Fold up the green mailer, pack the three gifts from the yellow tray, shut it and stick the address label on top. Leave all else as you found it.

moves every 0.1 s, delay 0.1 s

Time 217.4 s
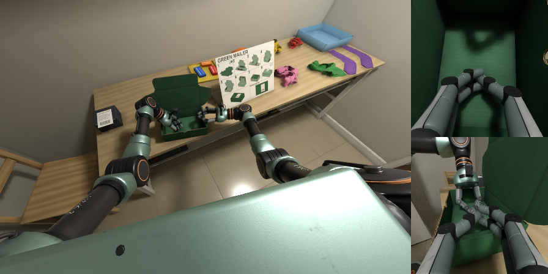C558 R492646376401516506505494600000t500496645i512506646m488503646e559618297 L462664370549586513521502402000t500503643i512500645m488503639e441605285

Lt500482489
hold
hold
hold
R501505500 L502522493
R500495500497500499500
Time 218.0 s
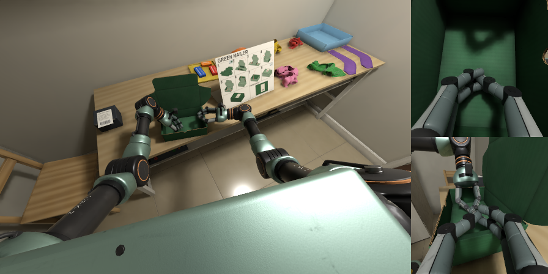C558 R492646376402517506505493600000t500496645i512505646m488503646e559618297 L462664370549586513521502402000t500503643i512500645m488503639e441605285

R499485500499499501500 L502522492
R502477500500499501500t500501499m500499499
R517477499500500499500t500498500i500502500m500502500
R533483498500500497500t500495500i500503500m500504500
R541486497500500496500t500485501i500512501m500514501
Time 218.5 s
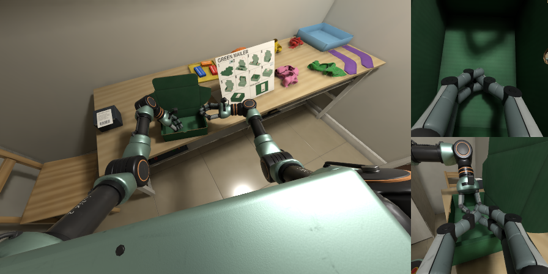C558 R500636374402519506505493600000t500494644i512507646m488505646e567619293 L462664369549586512521502402000t500503643i512500645m488504639e441605284

R539486498499500496500t500493501i500504501m500507501
R523488502491502497500t500489500i500510500m500512500
R505490507481505499500t500496500i500504500m500505500
R496490511473507501500t500489500i500512500m500511499
R495489513469508501500t500497501i500505501m500504500
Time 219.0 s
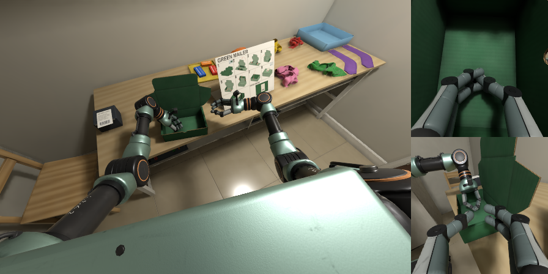C558 R510630376403524506511518598021t500480645i512518646m488519647e574617294 L462664369549586512521502402000t500503643i512500645m488504639e441605284

R495489513468509500500t500490500i500511500m500510500
R495488513467510500500t500496500i500504500m500504500
R496488512467510501500t500492500i500508500m500508500
R496487513466511501500t500497500i500503500m500503500
R496487513467511501500t500495500i500505500m500505500
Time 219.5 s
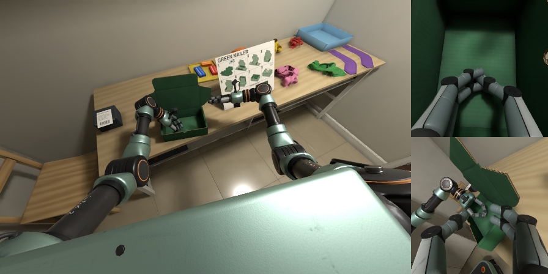C558 R508623382404527508525570566041t500470646i512528647m488528647e572614300 L462664369549586512521502402000t500503643i512500645m488504639e441605284

R496487512468511501500i500504500
R496487512468511501500t500497500m500503500
R496487512467511502500t500498500i500503500m500503500
R496486512467512502500
R496486511468512502500t500498500i500502500m500502500
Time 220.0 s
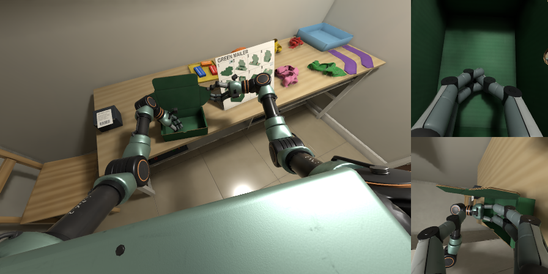C558 R506616388405530510531595509049t500466646i512533647m488533647e569610305 L462664369549586512521502402000t500503643i512500645m488504639e441605284

R496486511468512502500
R497486511468512502500t500498500i500502500m500502500
R497486511468512502500
R496485511468513503500t500498500i500502500m500502500
R496487510472511503500t500499500
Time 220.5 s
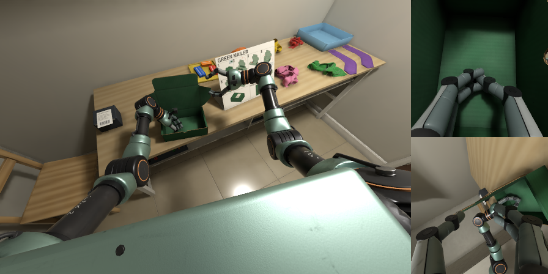C558 R505608394406532513522583448053t500464646i512535647m488535647e567606310 L462664369549586512521502402000t500503643i512500645m488504639e441605284

R496489508477509502500
R488496503486506501500
R477501499
R472504498
R472505498
